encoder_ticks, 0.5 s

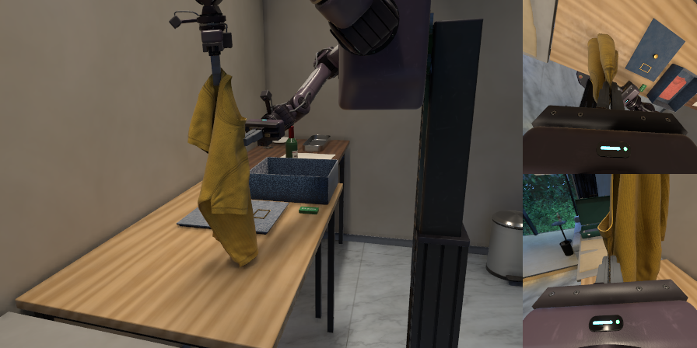R joints 66 56 -112 122 14 10 -125, 381 45 1134, 22 96 -15, 97 -23 0, 2. L joints 138 25 -116 107 -68 40 12, 440 67 1292, 0 -9 -100, 35 -93 8, 3. Torso joints 901. Base. Camera 17 1010 1333, 31 -91 -27, -95 -31 -4
2801,2688,772,3439,2207,2158,621,2,3622,2338,728,3268,1273,2509,2181,3,901,0,0,2048

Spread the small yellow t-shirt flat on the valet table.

2893,2772,779,3494,2074,2129,637,0,3614,2381,738,3300,1268,2459,2283,0,901,0,0,2048
